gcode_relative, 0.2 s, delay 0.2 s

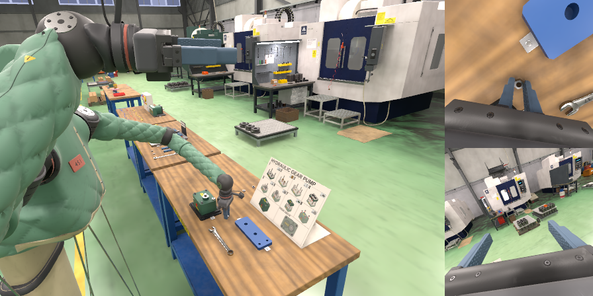R 600 -458 873, 100 3 -7, 2 -99 -11, 110. L 695 242 13, 0 0 -100, -51 -86 0, 18. Base. Camera 539 -869 881, 12 91 -38, 99 -16 -5

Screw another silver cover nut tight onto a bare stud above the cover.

T2 G91 G1 X0.0 Y-0.2 Z4.6 A0.0 B0.0 C0.0 S0.1
